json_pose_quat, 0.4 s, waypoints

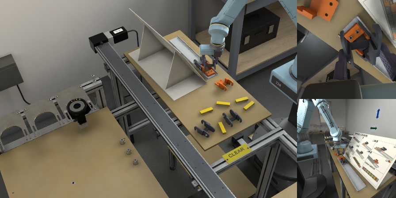R 381 -277 80, 5 0 -100, 84 -54 4, 50. Base. Camera 1260 767 1272, -30 -62 -73, -86 50 -7
{"arm": {"position": [0.381, -0.277, 0.080], "rotation": [0.011, 0.877, 0.480, 0.021], "gripper": 0.050}, "base": [0.000, 0.000, 0.000]}

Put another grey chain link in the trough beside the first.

{"arm": {"position": [0.372, -0.382, 0.075], "rotation": [0.026, 0.750, 0.661, 0.026], "gripper": 0.041}}
